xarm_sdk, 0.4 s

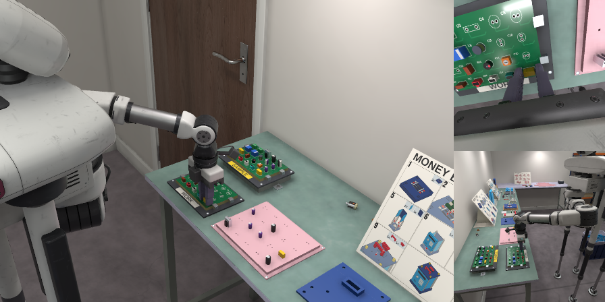R 667 83 30, 0 0 -100, -15 -99 0, 22. Base. Camera -142 -839 953, 59 61 -53, 72 -69 1
arm.set_servo_cartesian([667.2, 83.0, 30.3, 179.9, 0.0, -8.6])
arm.set_gripper_position(170)
base.move(0.0, 0.0, 0.0)

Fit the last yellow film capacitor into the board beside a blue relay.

arm.set_servo_cartesian([667.3, 82.9, 44.4, 179.9, 0.0, -8.6])
base.move(-0.1, -0.1, 0.0)
